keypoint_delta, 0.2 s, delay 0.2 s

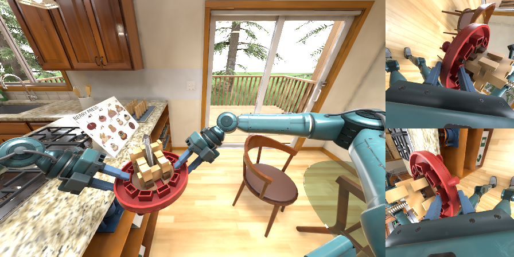R -32 324 316, -69 69 -24, 66 73 20, 40. L -216 323 259, 69 69 21, 66 -72 23, 40. Base. Camera 527, 0 48 88, 100 0 0

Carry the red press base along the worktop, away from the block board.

R501495498525528509473470493 L501495498493507498506492503 B512489517
